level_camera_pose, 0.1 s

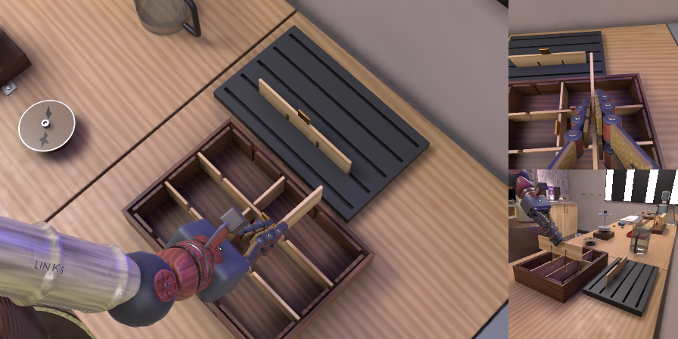R -10 986 308, 51 73 46, 67 0 -74, 4. Base. Camera 1148, -3 92 38, 100 3 0
R498746327551573546567500426004 B500500500

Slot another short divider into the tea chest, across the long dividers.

R497748327550573547568500427000
